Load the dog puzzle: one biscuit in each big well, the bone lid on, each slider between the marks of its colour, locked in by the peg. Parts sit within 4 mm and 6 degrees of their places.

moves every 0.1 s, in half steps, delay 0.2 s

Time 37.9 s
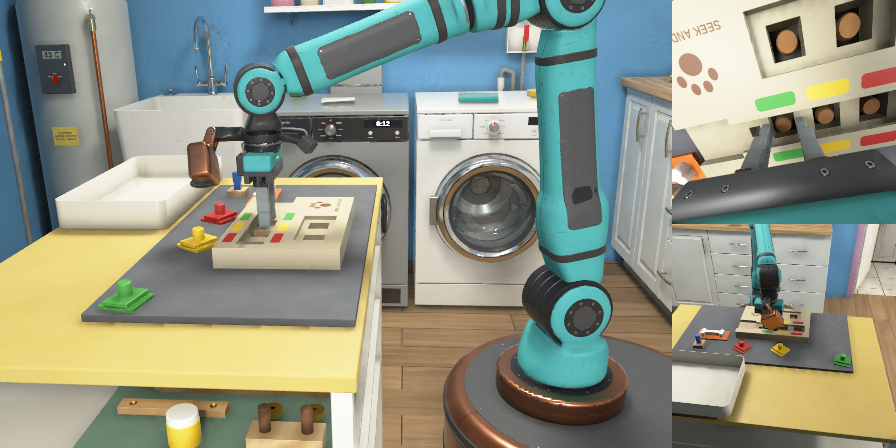C518 R464585526500600500490500400034

R501476502
R501462504501502502500
R501452510501508502500
R500454525500518500500
R497460542498530501500
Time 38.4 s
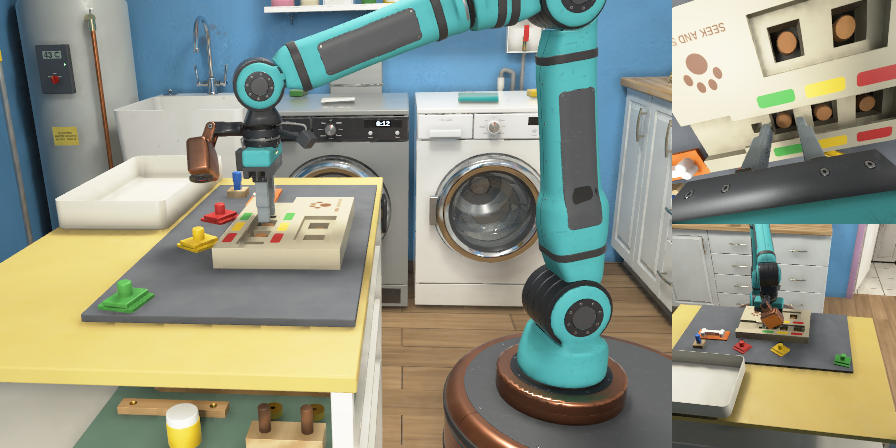C518 R464582527500600500490500401034

R494472555498540501500
R492480564500548500500
R493486568500552500500
R492490570500552500500
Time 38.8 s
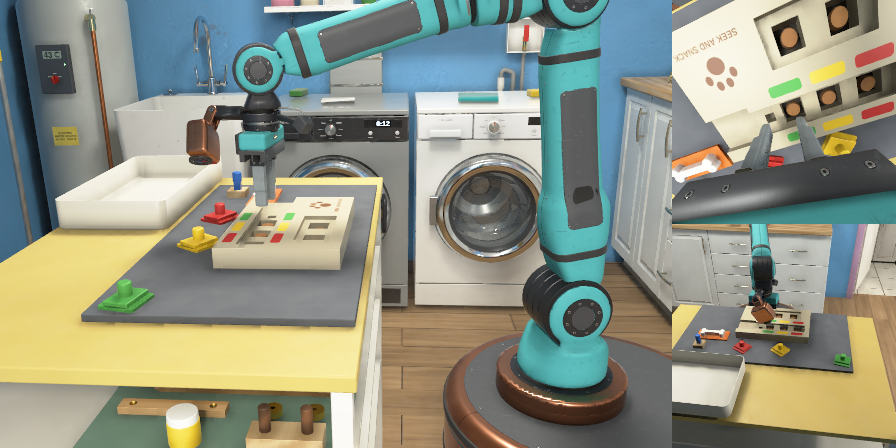C518 R463576532500600500475500403034

R492494570500552500500
R492496570502552499500
R494496570502552499500
R494498570502552499500
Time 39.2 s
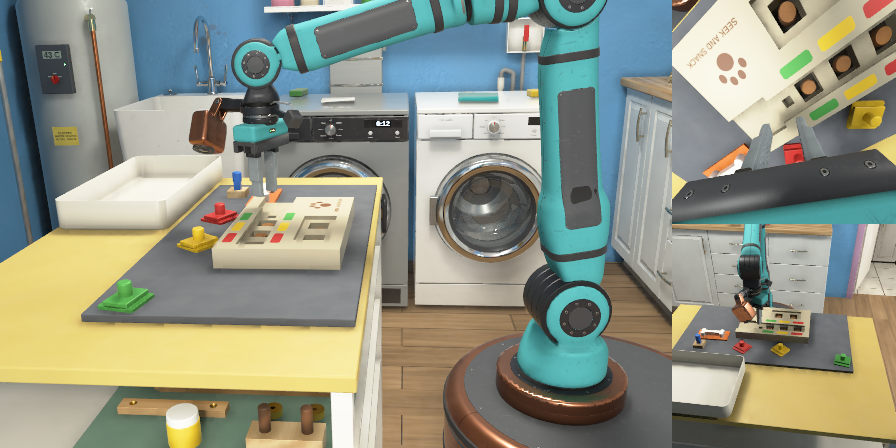C518 R462575543500600499450499413034

R494498570501552502500
R492498570501552502500
R491498569501554502500
R492498570502554499500
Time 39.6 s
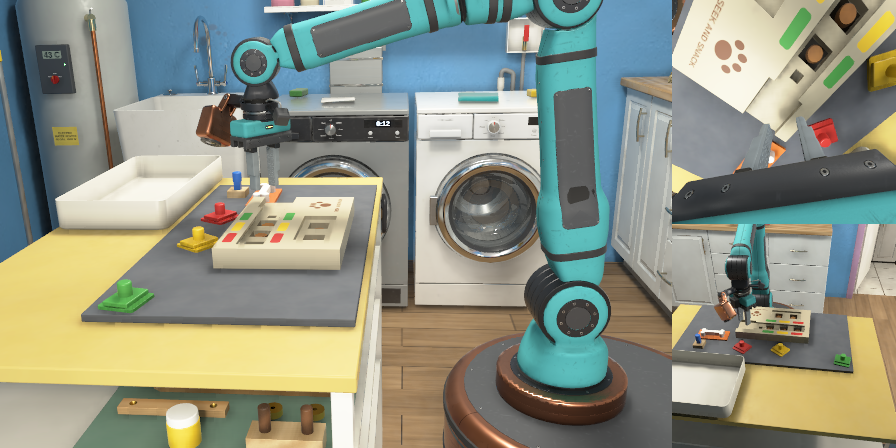C518 R460575553500600500428500430034

R492498570502552499500
R492498570502552499500
R494498570500552500500
R493498568500552500500
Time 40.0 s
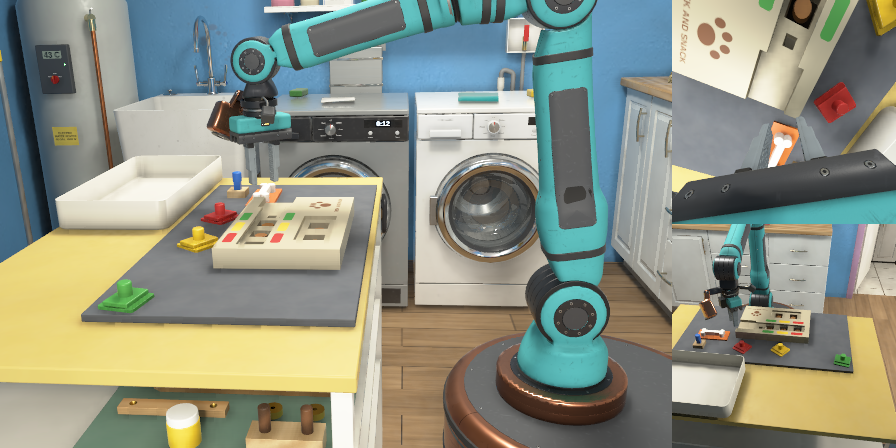C518 R459575564500600500412500452034

R493500568500552500500
R491504569500552500500
R493508566502550499500
R493512562502546499500
